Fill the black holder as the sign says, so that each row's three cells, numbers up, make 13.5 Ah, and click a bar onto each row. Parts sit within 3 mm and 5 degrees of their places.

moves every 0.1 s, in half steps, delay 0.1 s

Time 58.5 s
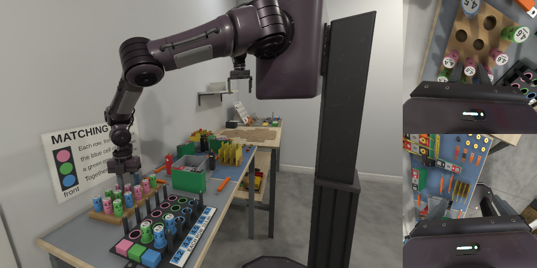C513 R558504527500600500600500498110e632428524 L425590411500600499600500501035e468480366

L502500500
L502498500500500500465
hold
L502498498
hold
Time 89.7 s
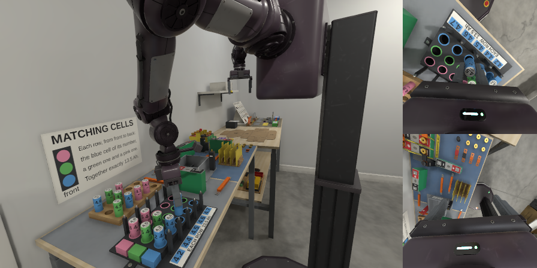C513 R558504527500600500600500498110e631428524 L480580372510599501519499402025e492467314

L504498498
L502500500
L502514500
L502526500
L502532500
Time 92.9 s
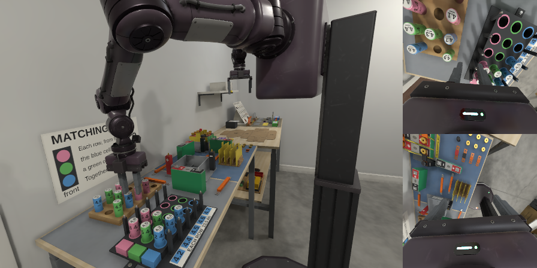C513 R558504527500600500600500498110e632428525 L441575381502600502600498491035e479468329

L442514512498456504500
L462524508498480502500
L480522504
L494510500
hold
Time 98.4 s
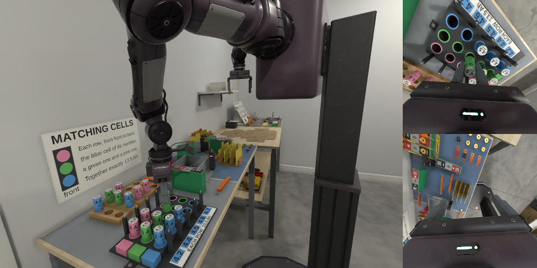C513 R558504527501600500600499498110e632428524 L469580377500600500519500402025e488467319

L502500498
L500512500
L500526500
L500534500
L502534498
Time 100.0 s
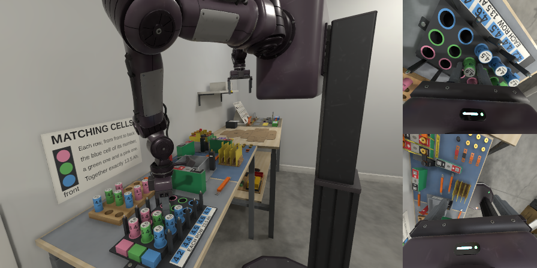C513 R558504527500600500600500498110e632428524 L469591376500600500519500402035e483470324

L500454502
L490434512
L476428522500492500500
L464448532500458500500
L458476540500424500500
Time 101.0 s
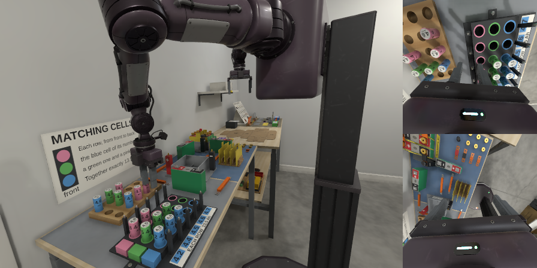C513 R558504528501600500600499498110e632428524 L454575391500600500581500441035e476468333

L454500542500410500500
L458504538500422502500
L458510538500438502500
L468520530500466500500
L480526518500490500500
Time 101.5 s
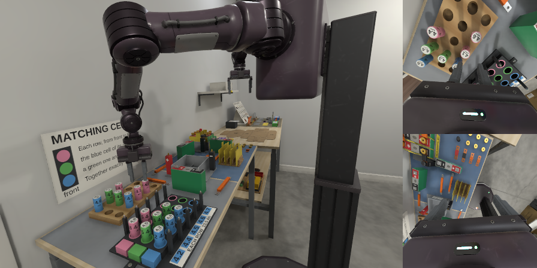C513 R558504527500600500600500498110e632428524 L438576405500600500597500522035e470472348

L490516508
hold
hold
hold
L502498500
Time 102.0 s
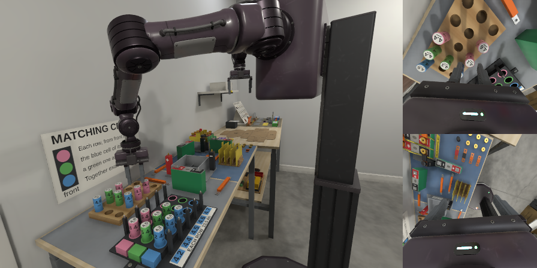C513 R558504527500600500600500498110e632428524 L435580407500600499596500527035e469474352

L502506500
L502518502
L502530500
L502536498
L502534498
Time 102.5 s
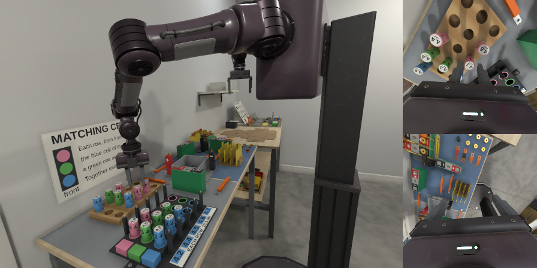C513 R558504528500600500600500498110e632428524 L435584408500600500596500526035e469476354

L502530500
L502520498
L502508498
hold
hold
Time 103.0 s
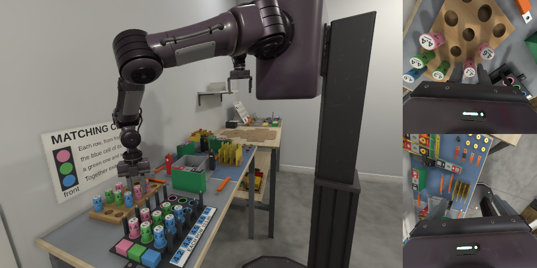C513 R558504528500600500600500498110e632428524 L436591408500600500596500526035e469479356

L502498500500500500465
hold
hold
hold
hold
hold
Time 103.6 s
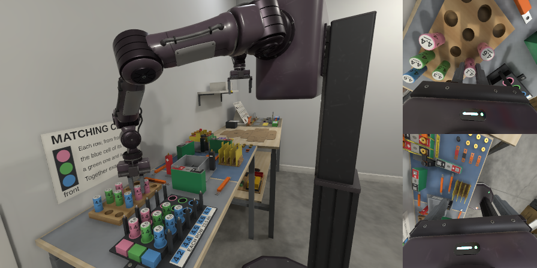C513 R558504527500600500600500498110e632428524 L436591408500600499596500526025e469479356

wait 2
L502484498e498488502
L502470498500502502500
L502456500500518500500
L502442498500538500500
L504424496500560500500
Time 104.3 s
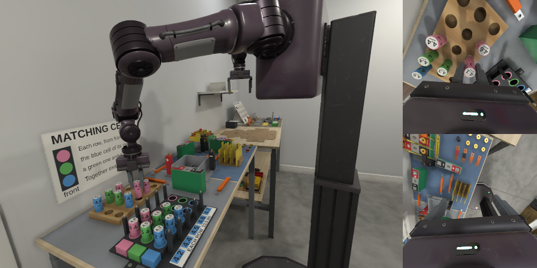C513 R558504527500600500600500498110e632428524 L436584408500600500599500517025e469476355

L508416492500574500500
L524432476500580500500
L540458458500584498500e514468454
L552478442500584498500
L558490436500584500500
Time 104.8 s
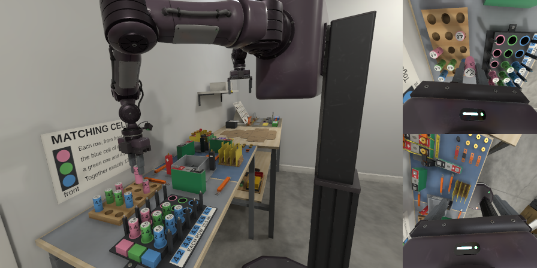C513 R558504528500600500600500498110e632428524 L441567401500600500585500447025e471465344

L562498436500584500500
L558500438500582500500
L552506444500570500500
L544516454500556500500
L532534468500532498500
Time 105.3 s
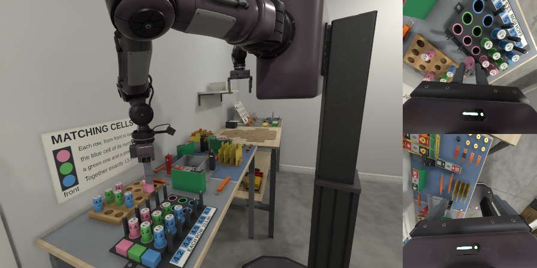C513 R558504527500600500600500498110e632428524 L457568384500600500528500404025e482464325

L518548482
L506550494500502500500
L502542498
L502522500
hold
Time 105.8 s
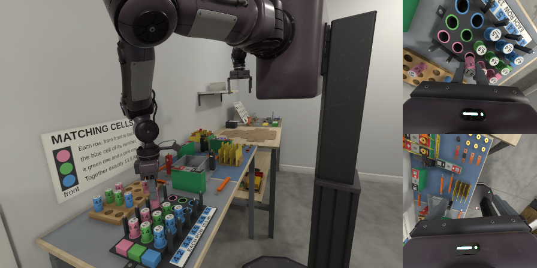C513 R558504528501600500600499498110e632428524 L460580381501600500518500402025e482467325

hold
hold
L500512500
L500526500
L502534500
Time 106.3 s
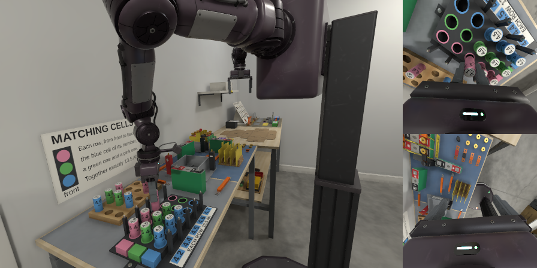C513 R558504527500600500600500498110e632428524 L459582381500600500518500402025e482467326

L502534498
L502530498
L502524498
L504514500
L502504500
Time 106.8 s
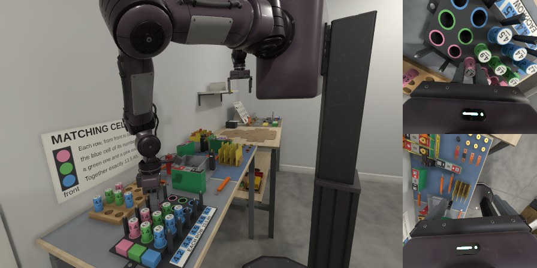C513 R558504527500600500600500498110e632428524 L460591381500600500518500402025e479470329

hold
hold
L502500500500500500510
hold
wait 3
L502498498
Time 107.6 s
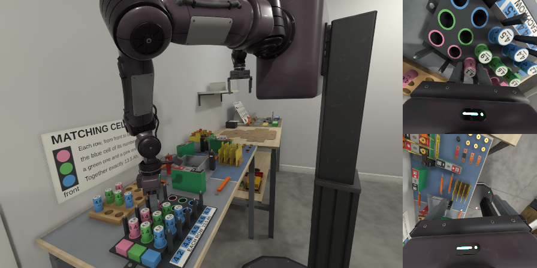C513 R558504527500600500600500498110e632428524 L460591381500600500518500402035e479470330

L502486498
L502468500
L494446502
L482428504
L466436506498482500500
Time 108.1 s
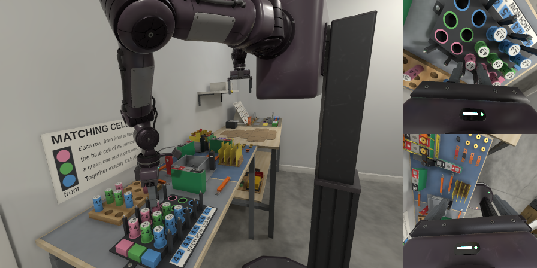C513 R558504527500600500600500498110e632428524 L458583381500600500518500402035e481468327

L450462508498452500500
L438482512500428500500
L428492514500418500500
L420496516500414500500
L414498516500412502500e464504560
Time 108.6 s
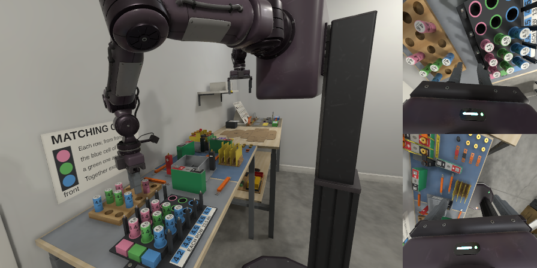C513 R558504527500600500600500498110e632428524 L442575385501600500568499427035e478467330

L414498516500412502500
L416496516500412502500
L428500514500412500500
L440500512500414500500
L444504510498424502500
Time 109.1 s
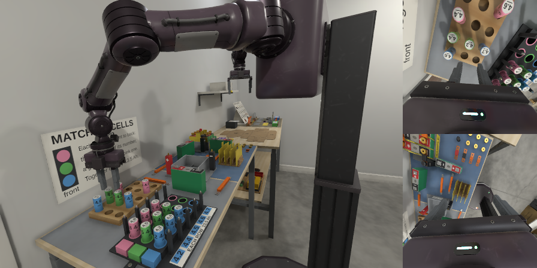C513 R558504527500600500600500498110e632428525 L419575389501600500600499503035e471471346

L438508510498444502500
L446514510500466500500
L464522508
L482520502500498502500
hold
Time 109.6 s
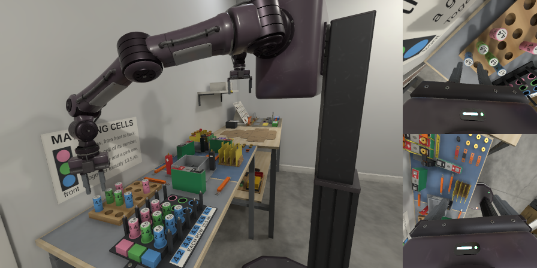C513 R558504528500600500600500498110e632428525 L406580392501600500592499539035e467478365

hold
hold
hold
hold
hold
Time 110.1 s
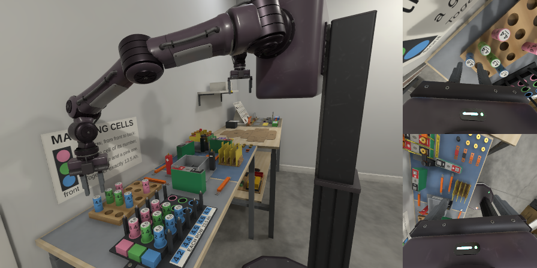C513 R558504527500600500600500498110e632428525 L405580392500600500592500539035e468478366

L504500500
hold
hold
hold
hold
L504510500
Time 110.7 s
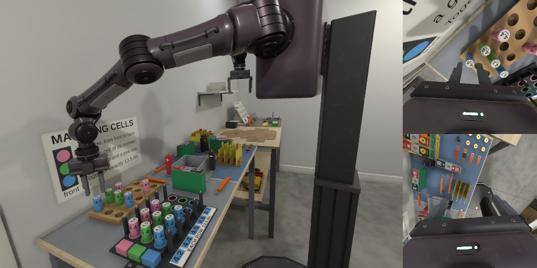C513 R558504527500600500600500498110e632428525 L405580392500600500592500539035e468479366

L506524500
L506532498
L504534498
L504532498e506524532
L504526500
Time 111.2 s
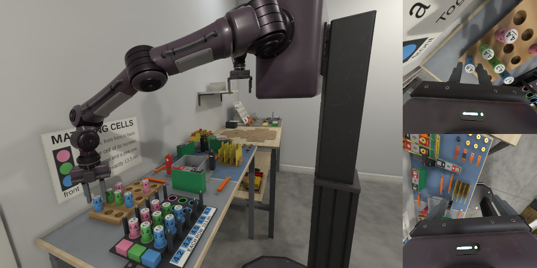C513 R558504527500600500600500498110e632428525 L405588392500600500592500539035e469483371

hold
L504500498
hold
L506498498500500500465
hold
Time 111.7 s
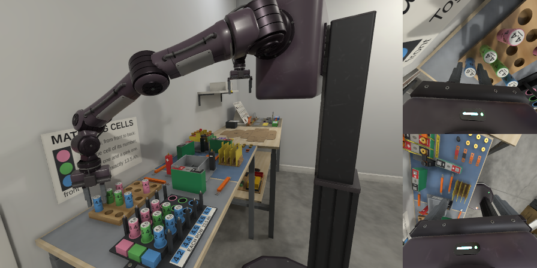C513 R558504527500600500600500498110e632428524 L405591392500600500592500539035e469486374

hold
hold
hold
hold
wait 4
L508498498
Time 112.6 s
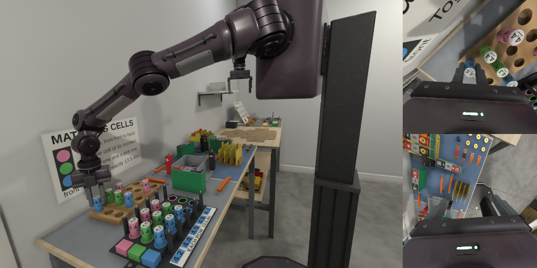C513 R558504527500600500600500498110e632428524 L405591392500600500592500539025e469486374

hold
hold
hold
L506484498
L506468498500502500500
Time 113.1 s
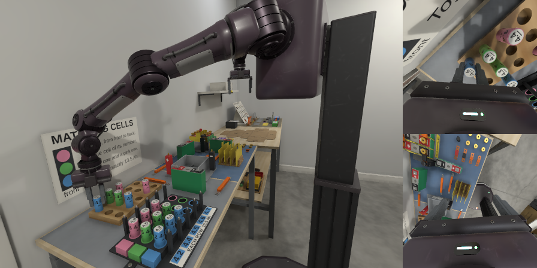C513 R558504527500600500600500498110e632428524 L405591392500600500592500538025e469485373

L504452496500512500500
L506438496500526500500
L512420498500538500500
L522412498500546500500
L544432496500548500500
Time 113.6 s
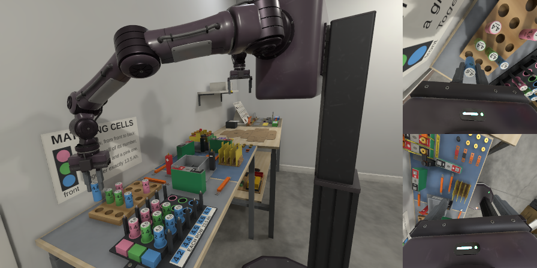C513 R558504527500600500600500498110e632428524 L407574392500600500599500517025e467475362

L566462494500548500500
L578482492500550498500
L582490492500552498500
L592496492500552500500e522486444
L602498489500552500500e526488444
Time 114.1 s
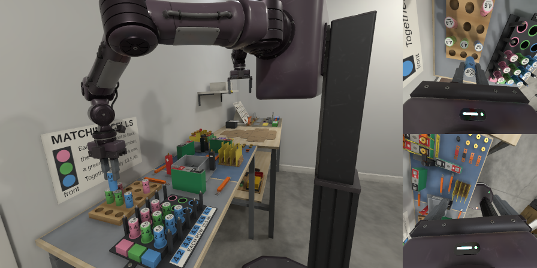C513 R558504527500600500600500498110e632428524 L425567389500600499595500469025e472467343

L604498489502552498500e530494446
L606498487500552498500e530498452
L606498487500552498500e528500458
L604498489500552498500
L598500489500552500500
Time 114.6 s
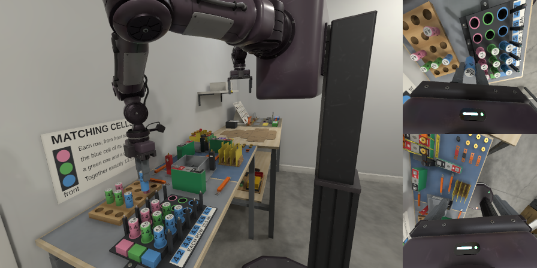C513 R558504527500600500600500498110e632428524 L454567386500600500568500427025e480465327

L590500490500552500500
L574500492500552498500
L562502494500550498500
L566508494500538500500
L572516492500522500500
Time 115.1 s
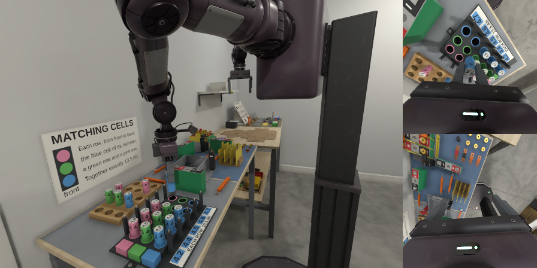C513 R558504527500600500600500498110e632428524 L475567384500600500526500403025e487466319

L556530494500510500500
L532546496
L514550498
L502542498
L500522498
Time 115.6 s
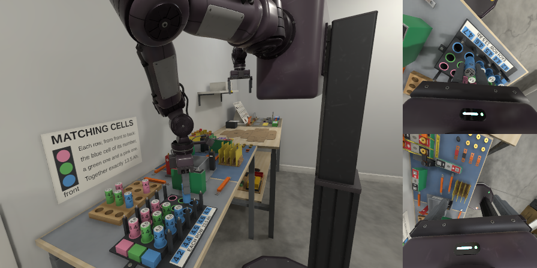C513 R558504527500600500600500498110e632428524 L485578383500600499519499402025e486468320

hold
hold
hold
hold
hold
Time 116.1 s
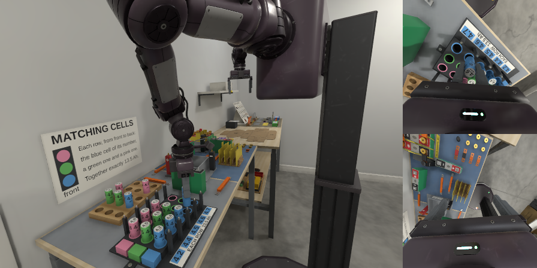C513 R558504527500600500600500498110e632428524 L485580383500600499519499402025e486468321

L500500502
L498500502
L498498500
hold
hold
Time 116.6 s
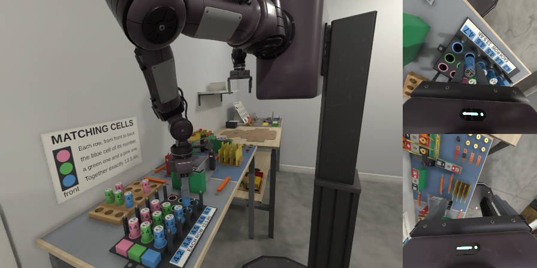C513 R558504527500600500600500498110e632428524 L484580383500600499519499402025e485468321

L502512498
L502528498
L502534498
L502534500
L502532500
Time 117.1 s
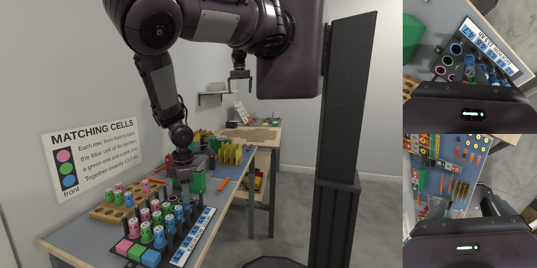C513 R558504527500600500600500498110e632428524 L485585383500600499519499402025e483470324

L502528498
L502514498
hold
hold
L502500500500500500510
hold
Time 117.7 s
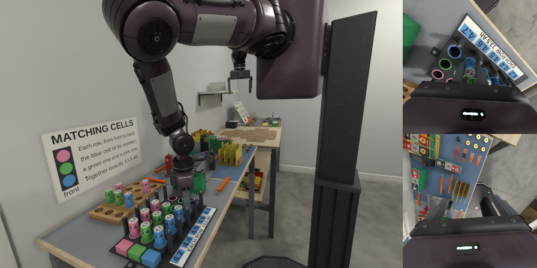C513 R558504527500600500600500498110e632428524 L485591383500600500519500402025e482472326

hold
hold
hold
hold
L502486498
L502464498
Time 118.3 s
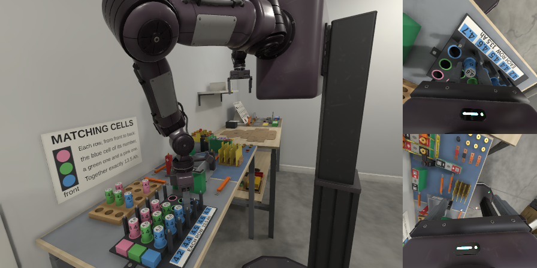C513 R558504527500600500600500498110e632428524 L485591383500600499519499402035e482472326

L490442502
L470428508500498500500
L452438512500478500500
L440464514500446500500
L428486518500424500500
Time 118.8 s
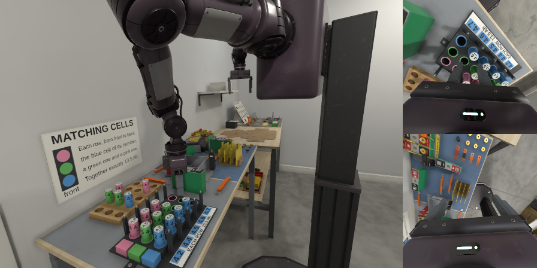C513 R559504527500600500600500498110e632428524 L478577385500600500526500403035e485468322

L414496522500418500500
L406498525500418500500e464500548
L402498525500416500500
L400498527500416502500
L402500525500418500500
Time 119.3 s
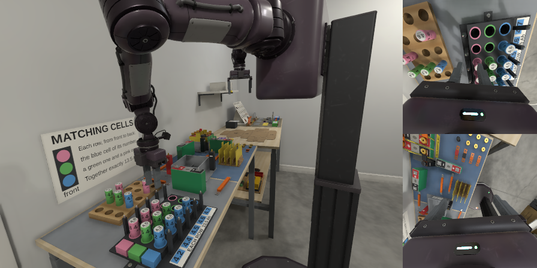C513 R558504527500600500600500498110e632428524 L454575391500600500586500448035e478468331

L410498522500418500500
L426500518500416502500
L436502516500426502500
L436506516500442502500e478512560
L442514514500464502500
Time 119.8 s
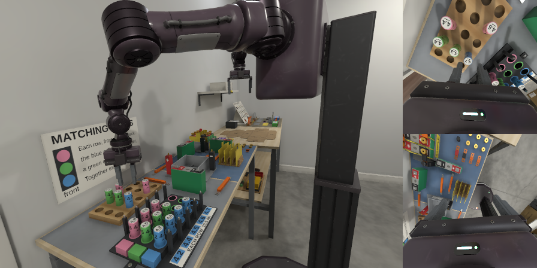C513 R558504528500600500600500498110e632428524 L432575397500600500599500517035e471472345

L456524510500486502500
L478524504
L492510502
L502500500500500500500
hold
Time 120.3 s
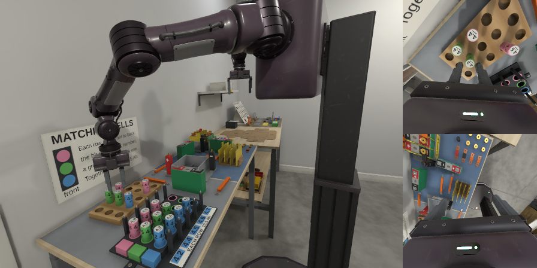C513 R558504528500600500600499498110e632428524 L420580400500600500592500538035e469475355

hold
hold
L500510498
L500524498
L502534498
